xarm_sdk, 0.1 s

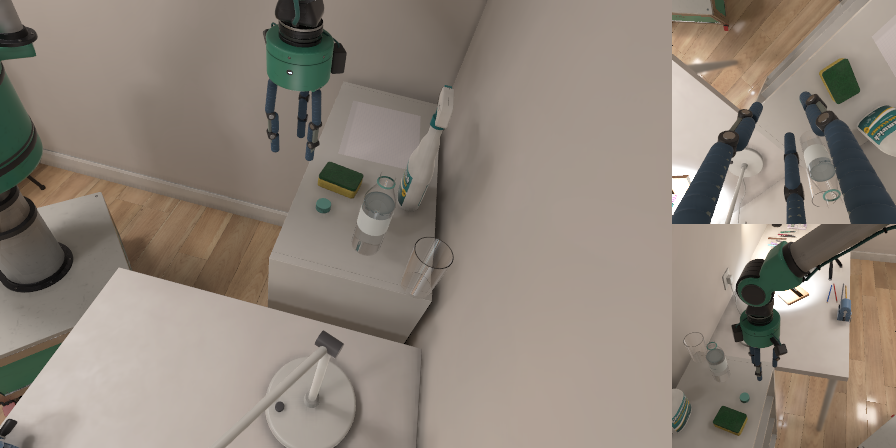R 537 595 181, -3 5 -100, -70 71 6, 60. Camera 1034 287 619, -50 45 -74, 54 83 15
arm.set_servo_cartesian([536.7, 595.3, 181.3, 176.8, 0.9, -135.6])
arm.set_gripper_position(399)

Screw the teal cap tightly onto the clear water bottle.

arm.set_servo_cartesian([548.0, 620.6, 148.9, 179.8, 0.0, -117.0])
